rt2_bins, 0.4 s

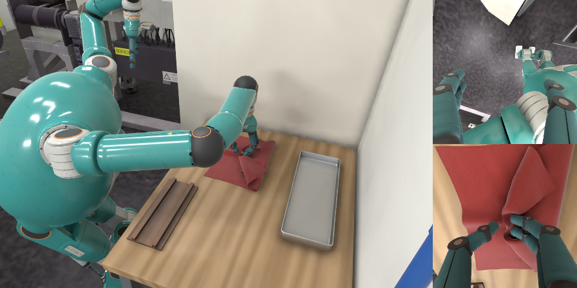R 551 -51 908, 0 0 -100, 87 -49 0, 19, tips 0 -19 145, 12 17 146, -12 17 146. L 197 328 1099, -11 -1 -99, 0 -100 1, 126, tips 0 75 145, 12 -74 147, -12 -74 147. Base. Camera 340 -891 1583, 12 79 -60, 99 -14 1

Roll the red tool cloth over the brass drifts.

0 146 117 159 121 116 128 217 128 129 128 128 125 128 128 127 128 128 128 128 128 128 128 0 128 128 128 128 128 128 128 128 128 128 128 128
